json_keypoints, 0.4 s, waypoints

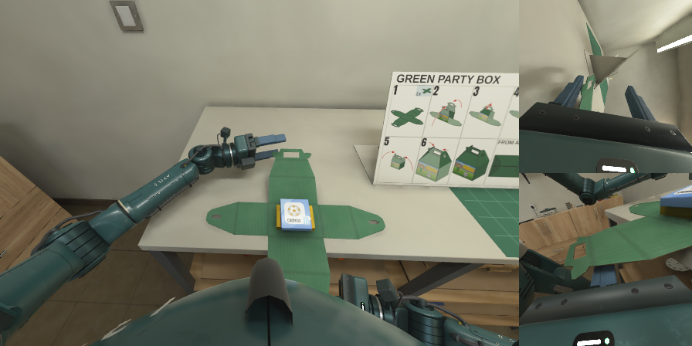R 221 -83 831, 20 97 -12, 98 -20 1, 0. L 563 -33 956, 31 -95 0, -40 -14 90, 76. Base. Head 2 45. Camera 111 3 1301, 71 2 -71, 3 -100 0
{"right": {"points": [197.2, -200.2, 845.4, 211.0, -81.4, 831.3, 230.6, -85.3, 831.5]}, "left": {"points": [525.9, 80.5, 956.2, 544.0, -40.0, 999.2, 582.7, -27.0, 912.5]}, "base": [0.0, 0.0, 0.000], "head": [0.032, 0.785]}

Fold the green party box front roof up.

{"right": {"points": [193.2, -200.2, 868.6, 206.8, -81.4, 854.4, 226.7, -85.4, 854.5]}, "left": {"points": [524.0, 80.5, 956.1, 542.0, -40.0, 999.1, 580.7, -27.1, 912.5]}, "base": [-0.1, 0.0, 0.000]}
